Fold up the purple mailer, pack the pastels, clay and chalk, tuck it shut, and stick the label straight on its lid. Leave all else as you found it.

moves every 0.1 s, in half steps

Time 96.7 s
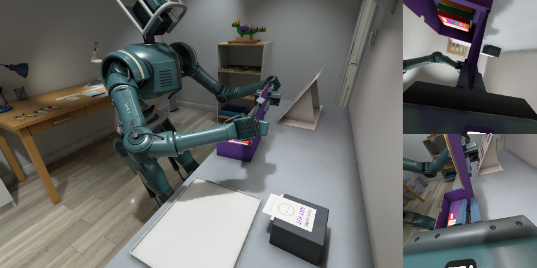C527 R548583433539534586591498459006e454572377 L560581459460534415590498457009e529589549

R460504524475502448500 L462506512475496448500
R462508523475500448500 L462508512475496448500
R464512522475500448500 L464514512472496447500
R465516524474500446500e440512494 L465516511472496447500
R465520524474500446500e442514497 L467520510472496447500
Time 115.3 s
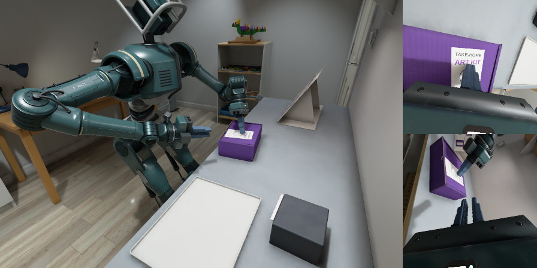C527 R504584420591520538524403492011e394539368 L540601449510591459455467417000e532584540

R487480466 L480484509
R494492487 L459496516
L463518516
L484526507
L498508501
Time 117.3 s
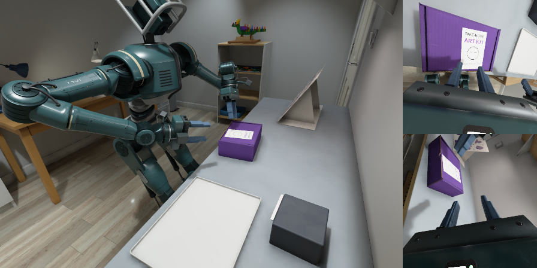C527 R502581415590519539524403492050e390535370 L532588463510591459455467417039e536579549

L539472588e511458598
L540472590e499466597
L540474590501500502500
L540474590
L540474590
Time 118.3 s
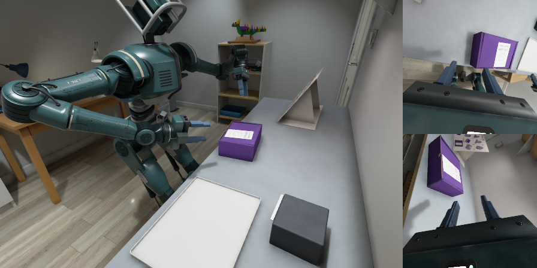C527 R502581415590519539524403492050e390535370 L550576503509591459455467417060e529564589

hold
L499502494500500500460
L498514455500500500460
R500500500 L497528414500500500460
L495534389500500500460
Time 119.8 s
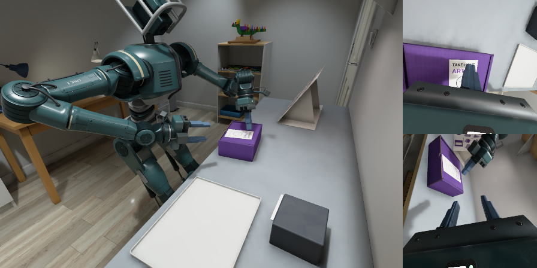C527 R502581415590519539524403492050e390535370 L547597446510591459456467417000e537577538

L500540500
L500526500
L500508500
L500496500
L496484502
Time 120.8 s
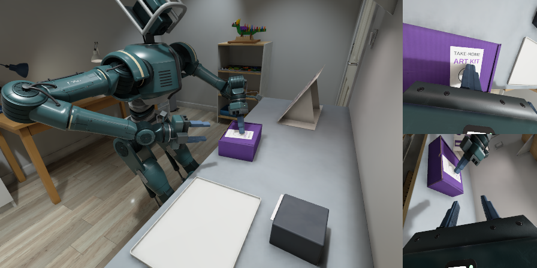C527 R502581415590519539524403492050e390535370 L540602449510591459456467417000e535581541

L500508500
L502494499
L496482502
L475482509
L454496516e498504510
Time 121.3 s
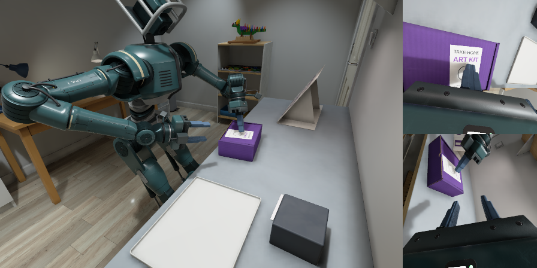C527 R502581415590519539524403492050e390535370 L538599449510591459456467417000e535581541

L464516514
L487526506
L498520501
L500508500
L500494500
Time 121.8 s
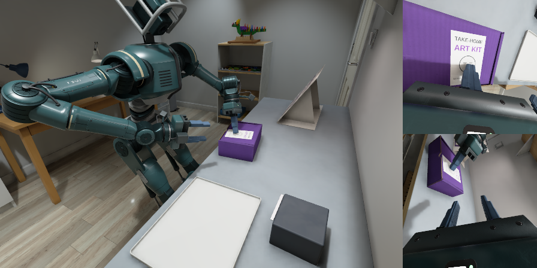C527 R502581415590519539524403492050e390535370 L533602451510590458455467417000e534582543

L496482502
L475482509
L453494517
L461516515
L485528506
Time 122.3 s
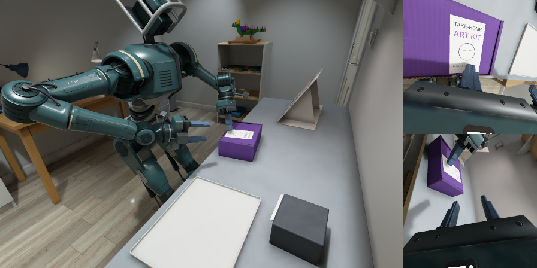C527 R502581415590519539524403492050e390535370 L527601453510591459455467417000e533583543

L500522500
hold
hold
L502482499
L502456499500500500540
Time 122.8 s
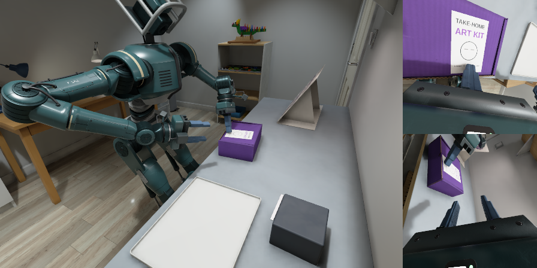C527 R502581415590519539524403492050e390535370 L527602454510591459456467417000e533584544

L505440507500502500540
L510442522500502500540
L521454548500500500540
L533464571500498500540
L540470585500500500533
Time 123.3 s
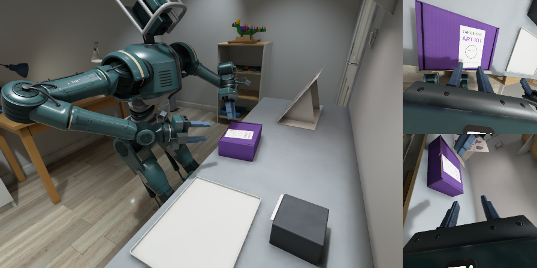C527 R502581415590519539524403492050e390535370 L531588463510591459455467417036e537578549

L541472589
L542474591
L542474591
L543474593
L544472590
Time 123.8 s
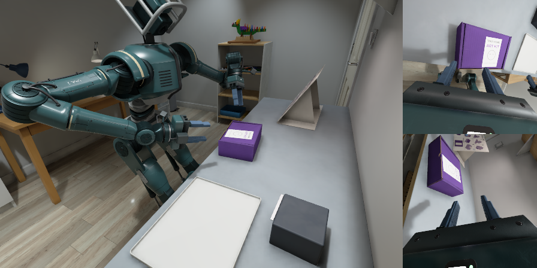C527 R502581415590519539524403492050e390535370 L542581486510590458455467417060e534572573

L544474590
L540476585
L524484555
L509494520
hold
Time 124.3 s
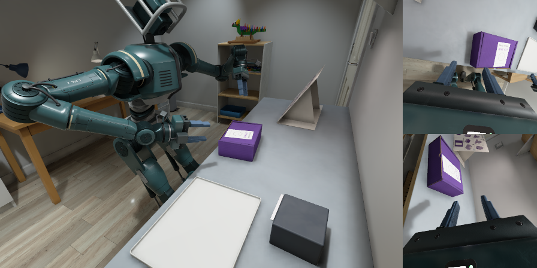C527 R502581415590519539524403492050e390535370 L549576503510590458455467417060e529566588

hold
hold
hold
hold
hold
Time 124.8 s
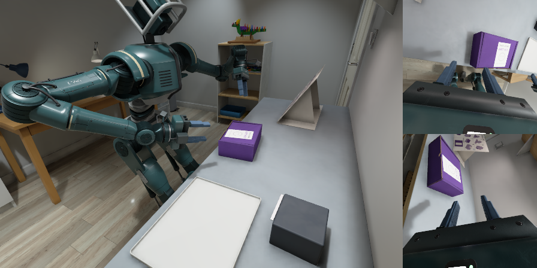C527 R502581415590519539524403492050e390535370 L549576503510591459455467417060e529566588

hold
hold
hold
hold
hold
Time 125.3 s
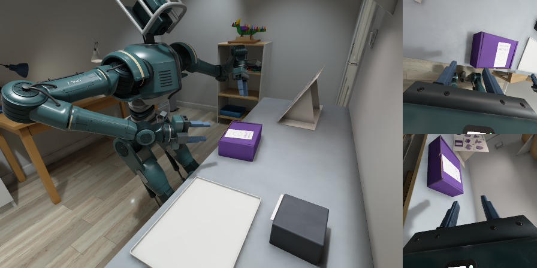C527 R502581415590519539524403492050e390535370 L549576503510591459455467417060e529566588

done
